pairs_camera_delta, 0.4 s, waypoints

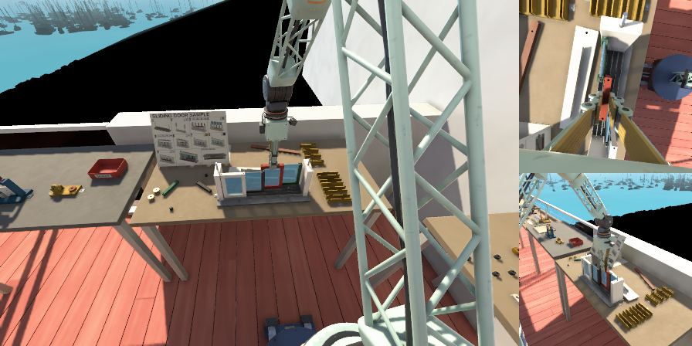R 61 -44 903, 0 72 69, 7 69 -72, 15. Base. Camera 783, 0 -72 -69

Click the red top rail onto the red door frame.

position x=+3 y=+2 z=+2 grip=+13
